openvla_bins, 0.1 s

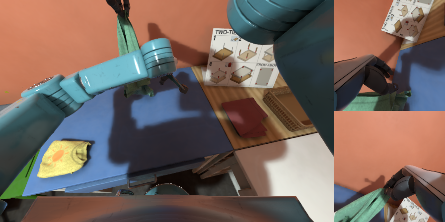R -131 -288 351, 5 27 96, 13 -96 26, 0, tips 15 44 122, 21 53 125, 4 52 124. L -9 -133 488, -24 31 92, -40 83 -38, 28, tips 15 -25 125, 21 -68 125, 4 -68 125. Base. Head 0 55. Camera 1314, 0 -57 -82

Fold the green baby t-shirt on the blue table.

128 128 128 128 128 128 0 128 128 128 128 128 128 128 128 128 127 126 129 128 116 122 76 128 128 128 128 128 128 128 128 128 128 128 128 128 128
